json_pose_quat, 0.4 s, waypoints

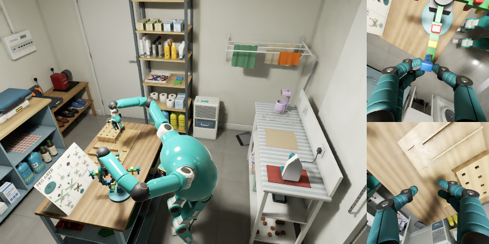R 405 -482 1060, -1 0 -100, 53 -85 0, 40, tips 0 -29 146, 12 28 147, -12 28 147. L 492 111 1123, 6 -5 -100, -100 3 -6, 16, tips 0 16 145, 12 -19 146, -12 -14 146. Base. Camera 322 1119 2201, -23 -78 -58, -96 29 -2
{"right": {"position": [0.405, -0.482, 1.060], "rotation": [0.001, 0.962, 0.274, -0.004], "gripper": 0.040, "thumb": [0.000, -0.029, 0.146], "index": [0.012, 0.028, 0.147], "middle": [-0.012, 0.028, 0.147]}, "left": {"position": [0.492, 0.111, 1.123], "rotation": [0.006, -0.694, 0.719, -0.039], "gripper": 0.016, "thumb": [0.000, 0.016, 0.145], "index": [0.012, -0.019, 0.146], "middle": [-0.012, -0.014, 0.146]}, "base": [0.000, 0.000, 0.000]}

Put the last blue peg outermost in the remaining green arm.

{"left": {"position": [0.489, 0.112, 1.114], "rotation": [0.006, -0.701, 0.713, -0.027], "gripper": 0.000, "thumb": [0.000, 0.009, 0.143], "index": [0.012, -0.007, 0.142], "middle": [-0.012, -0.012, 0.146]}}
